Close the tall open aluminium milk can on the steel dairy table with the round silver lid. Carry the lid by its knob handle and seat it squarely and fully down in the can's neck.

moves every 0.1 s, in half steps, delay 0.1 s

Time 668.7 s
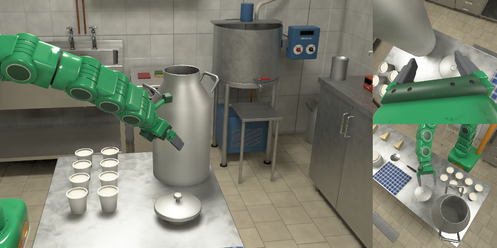C523 R487646553540573555575508435094e403565496

hold
R501508493499506501500
R503526486496514501500
R504544479494520503500
R503556475491524506500
R505564470491530506500
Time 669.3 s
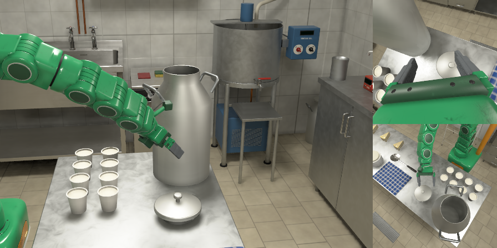C523 R488653549545575548567507426094e403566499

R505568468490534507500
R506570469490534507500
R504570473489532506500
R504564476489530506500
R506556480490528504500
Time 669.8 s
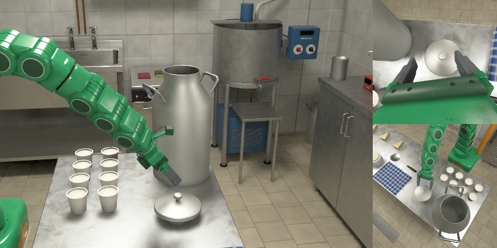C523 R490672541551581527543503410094e408569511

R503550489493522504500
R501544493494514503500
R501532496497508503500
R500514500499504501500
hold
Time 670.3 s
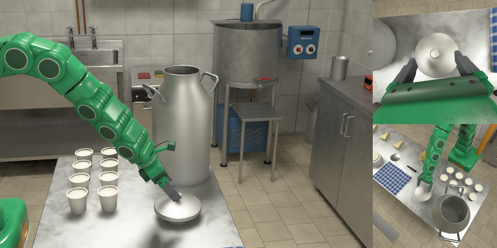C523 R491683538552584516529500404094e413574521

hold
R503500500500500500462
R511512500
R520522503
R523528506
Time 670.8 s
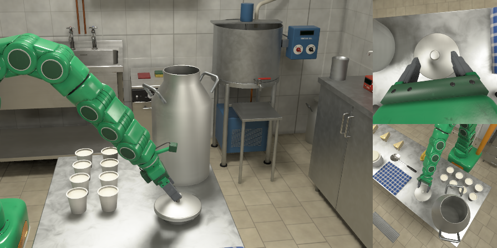C523 R493685539552584515529500404070e415575522

R521528504
R517524503
R513518502
R507508501
hold
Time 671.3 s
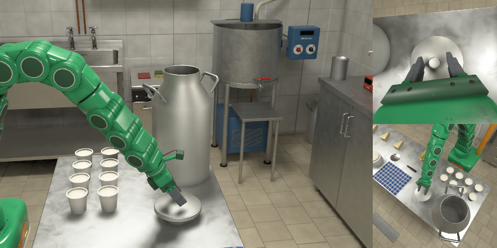C523 R497691540552584515528500404056e422580522

R500498500500500500460
R500500500500500500460
R500500500500500500460
R500498500500500500467
R500498500
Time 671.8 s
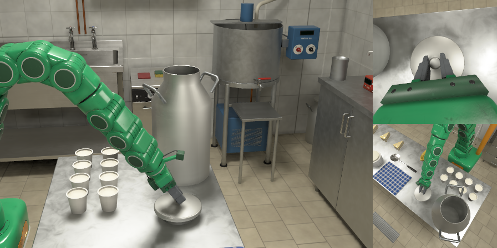C523 R497691540552584515528500404027e422580522

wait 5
R500496500
hold
hold
hold
R500476500500500500505
R499454501
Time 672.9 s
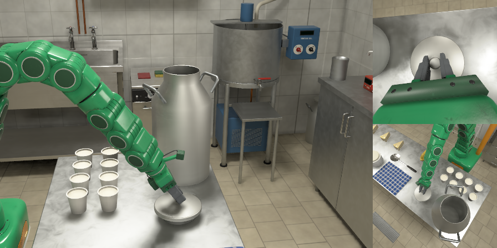C523 R497691540552584515528500404027e422580522

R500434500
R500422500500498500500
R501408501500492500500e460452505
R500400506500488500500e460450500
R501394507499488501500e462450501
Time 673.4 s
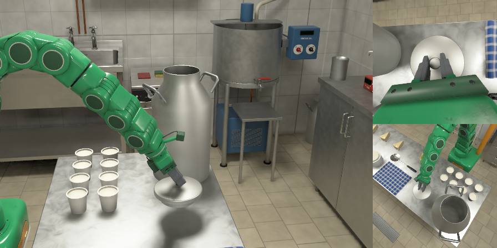C523 R497673540551584517531500405027e414569526

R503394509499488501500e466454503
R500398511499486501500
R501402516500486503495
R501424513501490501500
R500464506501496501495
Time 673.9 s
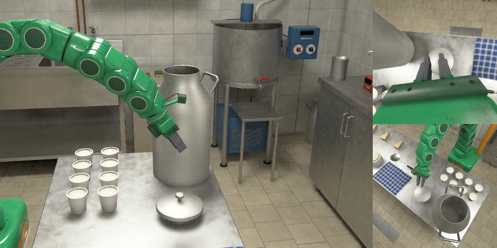C523 R497644543548585521542499409017e404557528

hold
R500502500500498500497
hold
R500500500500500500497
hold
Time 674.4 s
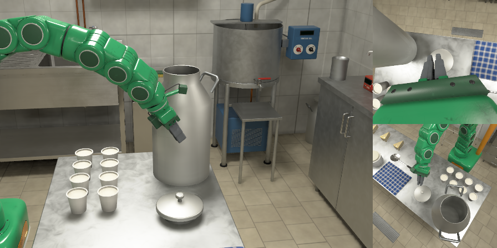C523 R497640544547585523544499410008e404555528

hold
R496524496500504500540
R490552490501506499540
R485574487501508499540
R483586486501510499540
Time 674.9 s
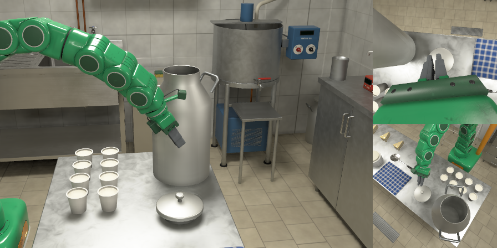C523 R497646543548585522542500409017e404557527

R483594486500512500540
R486594486499512499540
R487590487499512499534
R492580489501512499500
R496568493500508500500
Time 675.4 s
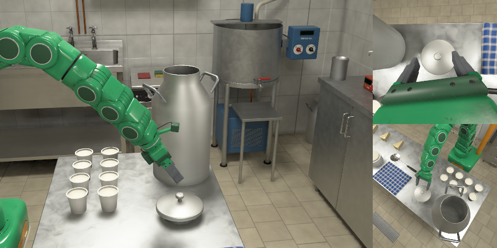C523 R492672539551584517531500405094e410569523

R500550497
R500528500499502499500
hold
hold
hold
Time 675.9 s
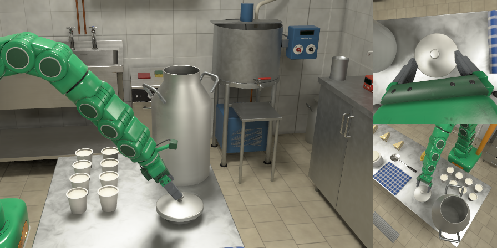C523 R492681538553584516528500404094e414573522

R511516503501500501462
R520530506
R523534506500500500500
R523530506
R518526504
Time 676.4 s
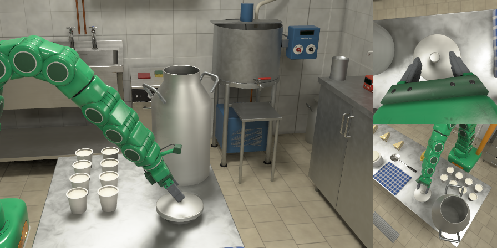C523 R496686539552584516528500404063e419577522

R514520503
R508510503
hold
hold
R500498500500500500460
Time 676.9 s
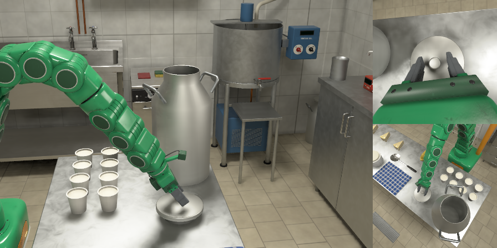C523 R499691540552584516528500404056e423581522

R500498500500500500460
R500498500500500500460
R500500500500500500462
hold
hold
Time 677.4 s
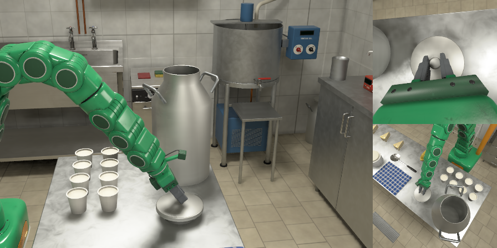C523 R499691540552584516528500404027e423581522

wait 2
R500478500500500500505
R500456500
R501434499
R500420500500498500500
R499408501499494501500e460450508
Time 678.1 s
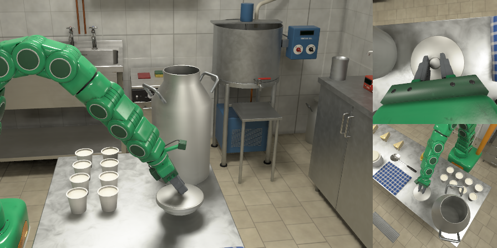C523 R499680540552584516529500404027e419575525

R499402504499490501500e462450501
R501396507499486501500e463452502
R501394510500486500500
R500396511500488500500
R501396513499486501500
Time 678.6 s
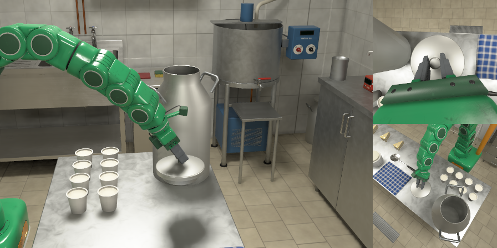C523 R499653542549585520538500408027e409562527

R501398516500486503500
R501398518500486503500
R500398520499486501500
R503396520500488500500
R503398520500488500500
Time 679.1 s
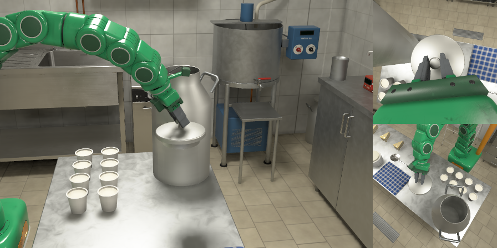C523 R499625547545586525549499413027e403551529

R501400521500486500500
R503400525501486501500
R503404531500488503500
R501412547499488501500
R499420562500486500500
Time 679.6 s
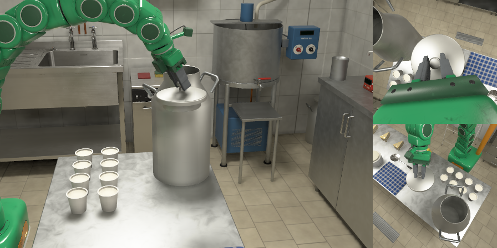C523 R499598555540587529559500419027e404545529

R504436575501486501500
R504456581501488501500
R504472578500490500500
R502484571501492499500
R501492558503496500500
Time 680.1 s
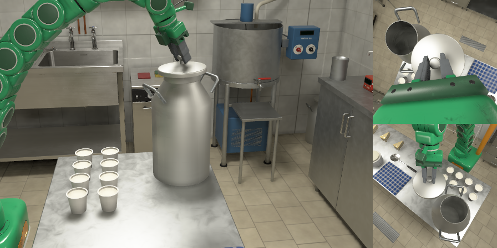C523 R499584577536588533568499427027e413545538

R500496542
R500496525
R500496508
hold
hold
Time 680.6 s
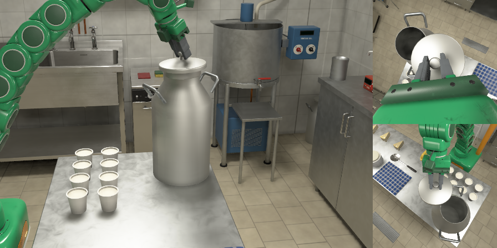C523 R499584583535587533568500427027e414547541

R500498517499500501500
R500498537
R500500551500500503500
R499502557
R498504561500500503500
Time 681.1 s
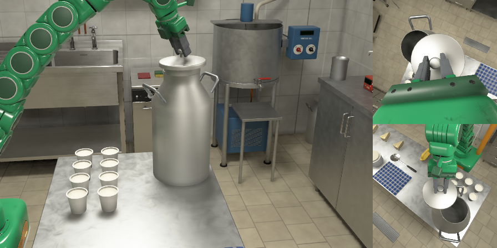C523 R499584591534588533568501427027e417548545

R495500561500500503500
R497502557500500503500
R500504554e524520536
R500506545500498503500e515514535
R498502538e507508533
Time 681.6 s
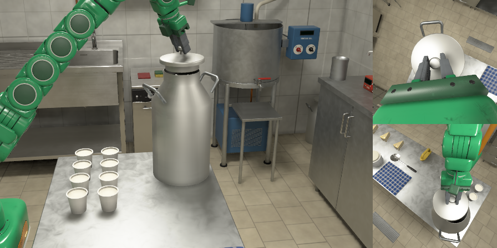C523 R499585607531589532568502427027e424554554

R498502530e504508527
R500502523
R500500511
hold
hold
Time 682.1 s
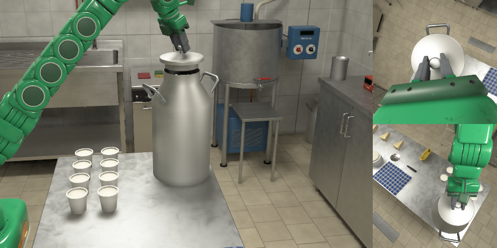C523 R498586613531589532569502427027e426557560

hold
hold
R500500500
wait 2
R501498499
hold
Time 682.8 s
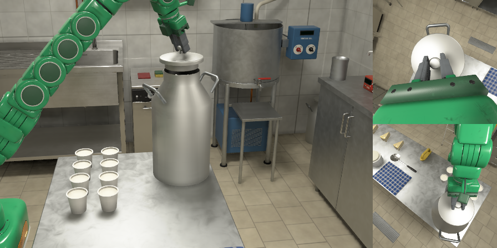C523 R498586613531589532569502427027e426556560

hold
hold
R500502500
R500506500
R499508499
R499508499
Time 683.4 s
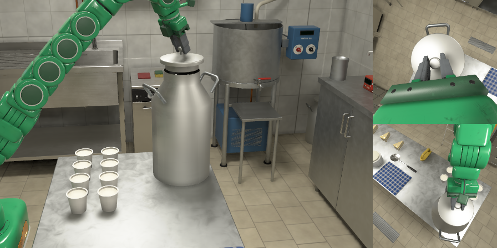C523 R499587613531589532569502427027e425556560

R499508499
R499508499
R499506499
R500504500
R500506500
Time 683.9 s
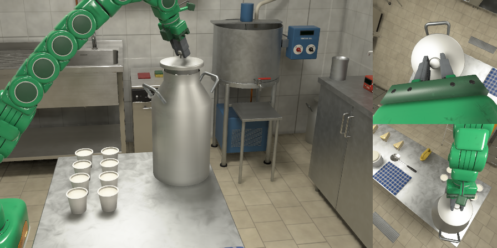C523 R499591613531589532569502427027e423555560

R499508499
R499510499
R499510499
R500508500
R500506500
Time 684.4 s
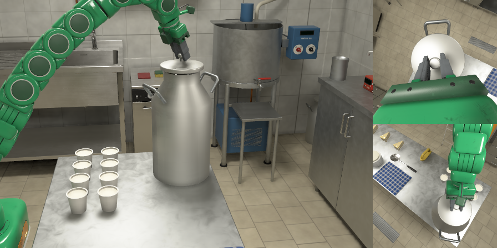C523 R498594613531590532569502427027e421554560

R500506500
R500504500
R500504500
R500506500
R499508501
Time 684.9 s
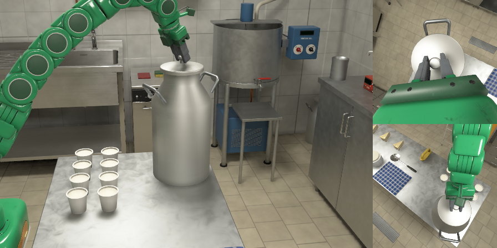C523 R499595613531589533569503427027e421554560

R499510501
R500498500
hold
hold
hold
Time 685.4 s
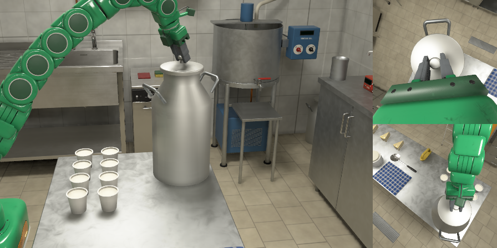C523 R499595613531589532569502427027e421554560

hold
hold
R500500500500500500520
hold
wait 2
R496496496500502500540
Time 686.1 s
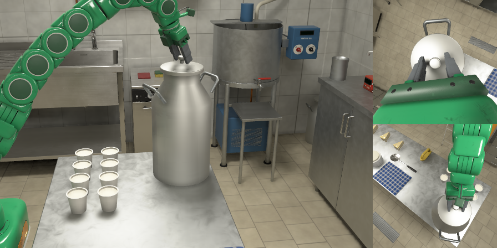C523 R499595613531589532569502427047e421554560

R486484489500502500540
R478470477500500500533
R466462466
R457458456
R447458446
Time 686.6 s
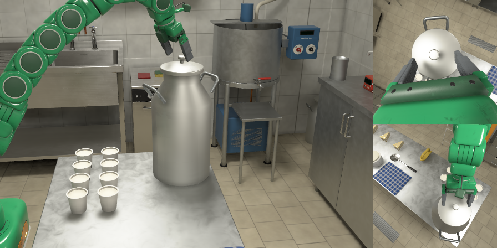C523 R494590608531589532568502427094e415550557

R443464441
R444472443
R451480450
R458484460
R471488470
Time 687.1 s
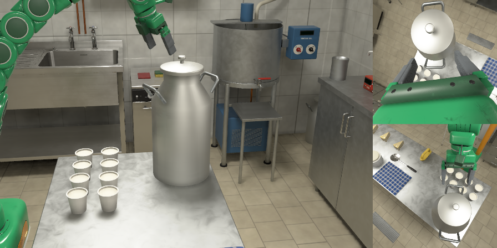C523 R480582593532589533568502427094e398540546

R485492484
hold
hold
hold
hold
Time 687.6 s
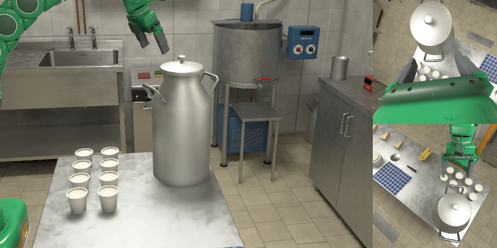C523 R476580589531589532568502427094e394538544

hold
hold
hold
hold
hold
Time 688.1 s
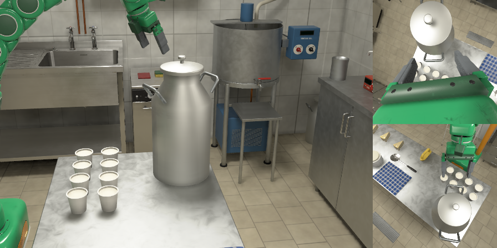C523 R476580589531589532568502427094e394538544

hold
hold
hold
hold
hold
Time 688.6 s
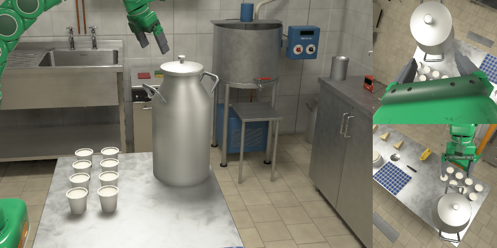C523 R476580589531589532568502427094e394538544

done
